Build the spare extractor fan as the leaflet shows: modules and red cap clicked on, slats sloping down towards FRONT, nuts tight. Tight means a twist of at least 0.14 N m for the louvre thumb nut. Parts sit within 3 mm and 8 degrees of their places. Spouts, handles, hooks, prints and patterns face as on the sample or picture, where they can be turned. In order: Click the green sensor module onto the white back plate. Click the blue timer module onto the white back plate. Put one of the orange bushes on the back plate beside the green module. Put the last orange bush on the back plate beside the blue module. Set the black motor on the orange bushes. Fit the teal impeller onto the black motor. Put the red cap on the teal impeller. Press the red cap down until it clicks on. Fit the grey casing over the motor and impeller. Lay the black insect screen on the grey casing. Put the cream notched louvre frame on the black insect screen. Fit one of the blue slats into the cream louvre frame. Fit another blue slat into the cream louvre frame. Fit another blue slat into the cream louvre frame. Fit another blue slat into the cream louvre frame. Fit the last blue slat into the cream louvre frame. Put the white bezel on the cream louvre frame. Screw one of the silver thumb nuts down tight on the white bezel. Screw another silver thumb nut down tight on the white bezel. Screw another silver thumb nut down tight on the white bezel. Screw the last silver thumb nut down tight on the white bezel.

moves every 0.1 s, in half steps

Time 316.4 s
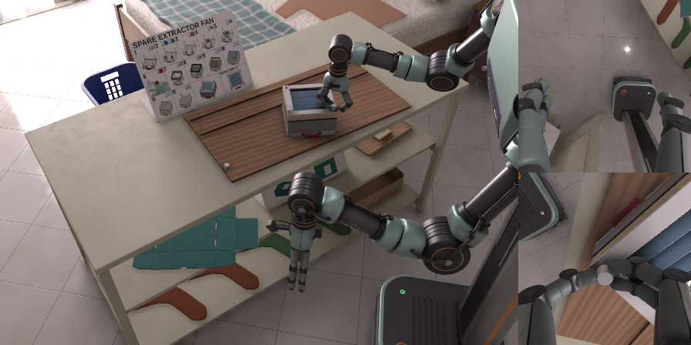C546 R559776594499600500424499565011t500484630i512512631m488513631e636725573 L522757426500600500520500598126t500575645i512426647m488426647e596724412

R502500500498612500500
R502500500498614500500
R504498499498612500500
R504498499498610500500
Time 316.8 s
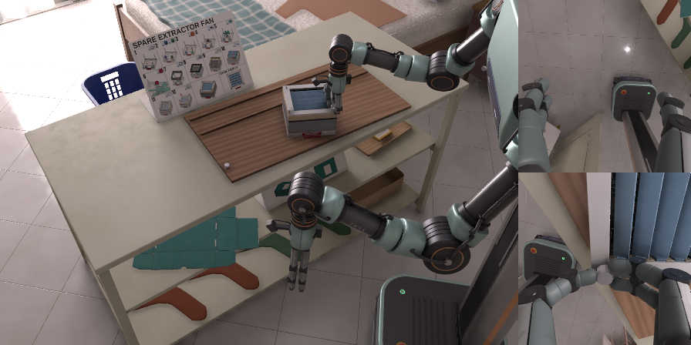C546 R559776594499600500496500600011t500484630i512511631m488513630e637725573 L522757426500600500520500598126t500575645i512426647m488426647e596724412

R502500500498614498500
R502500500498614498500
R503498497498612500500
R503498497500612500500
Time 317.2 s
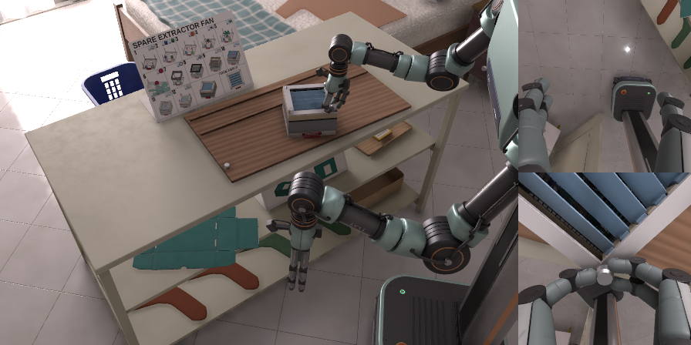C546 R559776594499600500564501577011t500484630i512511631m488513630e636725573 L522757426500600500520500598126t500575645i512426647m488426647e596724412

R502498498498614500500t500505497i500496498m500496498
R502498498498612500500t500502499i500499499m500499499
R502498498498604500500t500499500i500501500m500501500
R502498498500566500500t500498500i500502500m500502500
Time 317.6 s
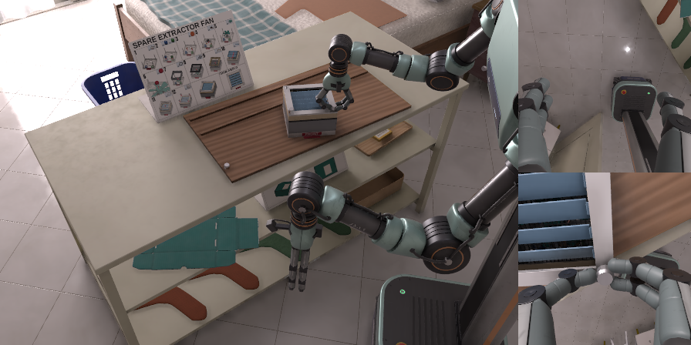C546 R559776594500600500600500500013t500483630i512512631m488513630e636725573 L522757426500600500520500598126t500575645i512426647m488426647e596724412

Rt500496500i500504500m500504500
R502498500500504502500t500496500i500504500m500504500
R502498500i500504500
Rt500499500i500504500m500502500
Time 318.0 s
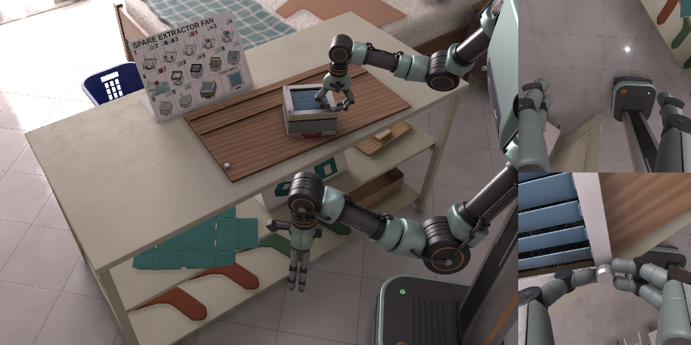C546 R559776594499600500600501495021t500479630i512516631m488517630e637725573 L522757426500600500520500598126t500575645i512426647m488426647e596724412

R502498500500492500500t500501500
R502496500500456500500m500501500
R504494499502418500500
R504496499502398500500
